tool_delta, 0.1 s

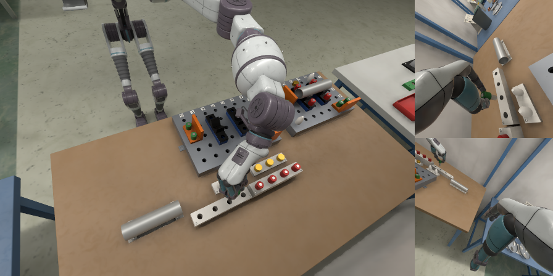R -576 359 440, 0 100 0, 38 0 -92, 119, tips 21 -14 152, 30 130 154, 6 130 155. L 135 545 157, 24 92 -31, 75 3 66, 7, tips 22 -39 153, 23 -78 154, 9 -54 80. Base. Camera 674, 7 85 52, 100 -9 0

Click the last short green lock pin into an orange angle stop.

R501500499500500500500t500500500 L500543473504501508493t502481495i503518494m500499499 B500500500
